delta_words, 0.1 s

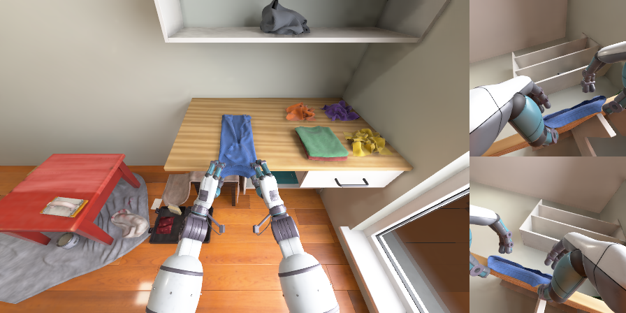R 85 540 427, -35 26 90, 1 -96 28, 48, tips 22 22 153, 30 91 155, 6 91 154. L -59 544 429, 32 28 90, 0 96 -29, 51, tips 21 -20 154, 30 -92 155, 6 -91 155. Base. Head 0 46. Camera 1351, 0 72 69, 100 0 0

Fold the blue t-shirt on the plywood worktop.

R close 8t500504500i500495500m500495500 L close 10t500495500i500506500m500506500 B500500500 E500500
